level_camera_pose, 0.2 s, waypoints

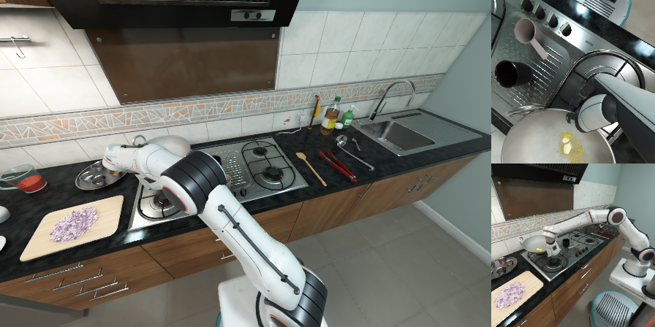R -386 594 604, -7 48 87, 32 84 -44, 0, tips 22 61 175, 29 79 178, 5 83 177, -18 81 170, -39 81 155. Base. Head -16 42. Camera 679, 0 67 74, 100 0 0
R403648401493548587532584456000t500500500i500500500m500500500r500500500l500500500 B500500500 E500500

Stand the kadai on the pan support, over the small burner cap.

R403649401493549587531584455000t501509497i500493498m501497499r500499499
